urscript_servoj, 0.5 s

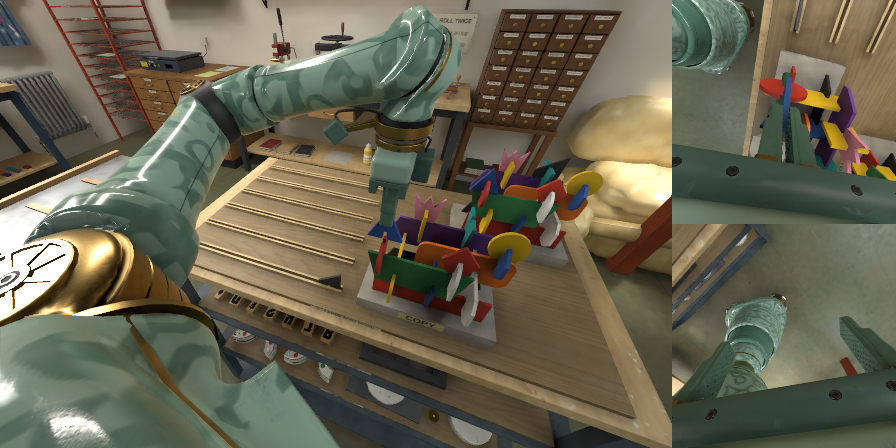R joints 150 63 -123 124 154 -112 91, 354 -290 293, 0 0 -100, 0 -100 0, 110. L joints 103 54 -76 118 152 -133 51, 398 233 263, 0 0 -100, 90 43 0, 5. Torso joints 357. Base. Head 46 41. Camera 118 61 522, 52 54 -66, 72 -69 0
servoj([2.6256, 1.1005, -2.1555, 2.1695, 2.6890, -1.9487, 1.5873]) # right
rq_move(0) # right
servoj([1.7976, 0.9367, -1.3244, 2.0659, 2.6573, -2.3190, 0.8958]) # left
rq_move(242) # left
set_torso([0.357])
set_base([0.000, 0.000, 0.0000])
set_head([0.8028, 0.7145])

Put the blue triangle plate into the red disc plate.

servoj([1.7595, 0.9401, -1.3213, 2.0806, 2.6143, -2.2991, 0.8855]) # left
rq_move(254) # left
set_base([0.000, 0.000, 0.0003])
